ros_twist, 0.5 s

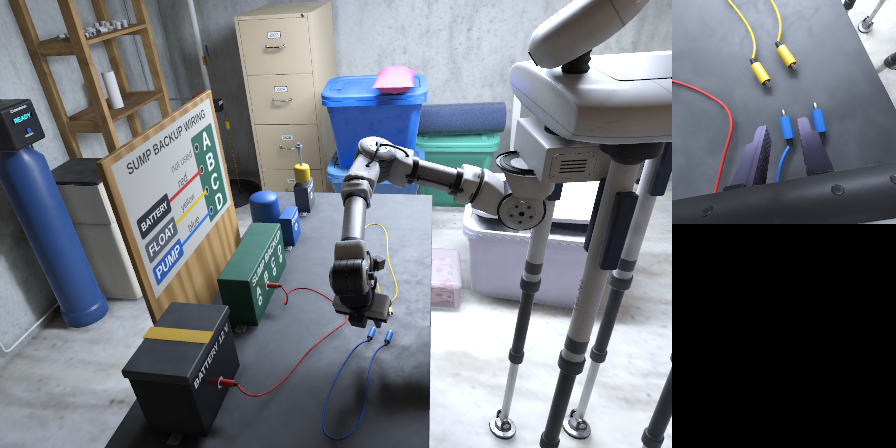R 610 198 55, -15 -44 -88, -94 33 0, 30. Base. Camera 618 986 776, 5 -86 -51, -100 -2 -7

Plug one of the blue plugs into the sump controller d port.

twist: {linear: {x: -0.002, y: -0.002, z: -0.040}, angular: {x: 0.00, y: 0.00, z: 0.00}}
gripper: {position: 0.030}
cmd_vel: {linear: {x: 0.000, y: 0.000}, angular: {z: 0.000}}
